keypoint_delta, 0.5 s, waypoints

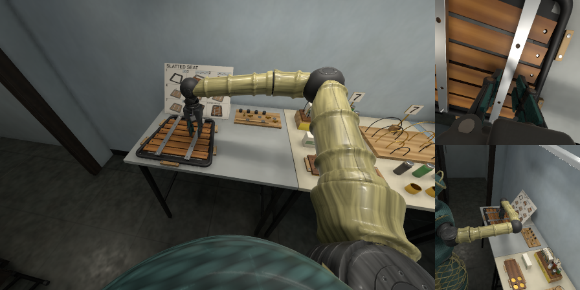R -114 533 636, 0 100 0, 98 0 -18, 32. Base. Head -18 45. Camera 593, 0 71 71, 100 0 0

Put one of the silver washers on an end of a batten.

R542479505545490575511498515 B500500500 E501500
